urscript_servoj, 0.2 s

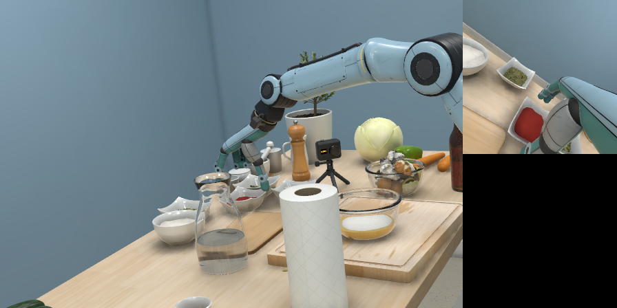R joints 106 24 4 76 15 42 -24, 78 -776 66, 1 0 -100, 0 -100 0, 105, tips 18 -6 148, 28 117 149, 7 117 149, -12 48 79, -25 46 71. Camera 1554 125 557, -82 -52 -23, -50 86 -12
servoj([1.8561, 0.4208, 0.0677, 1.3243, 0.2653, 0.7256, -0.4274])
rq_move(21)
set_thumb([0.018, -0.006, 0.148])
set_index([0.028, 0.117, 0.149])
set_middle([0.007, 0.117, 0.149])
set_ring([-0.012, 0.048, 0.079])
set_little([-0.025, 0.046, 0.071])

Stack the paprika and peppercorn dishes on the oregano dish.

servoj([1.8566, 0.4173, 0.0920, 1.3544, 0.2816, 0.6748, -0.4494])
rq_move(20)
set_ring([-0.012, 0.048, 0.078])
